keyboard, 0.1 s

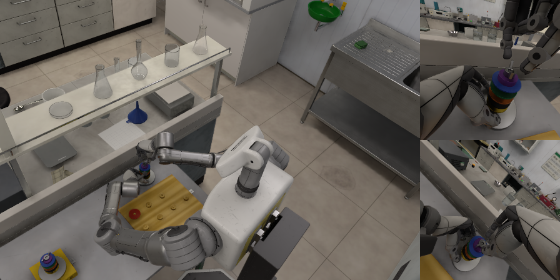R -148 1385 1080, 0 100 0, -85 0 52, 13, tips 15 27 136, 20 64 135, 7 48 68, -11 47 60. L -160 1505 1067, 47 73 49, 76 -6 -65, 41, tips 12 -9 134, 19 -87 136, 7 -47 78, -11 -44 69. Camera 1523, 10 74 67, 99 -13 0

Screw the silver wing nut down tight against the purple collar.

R> d5 r14 w2 z8 thumb -1 -1 0 index -2 4 0 middle 0 -1 3 ring 0 1 1 L> r5
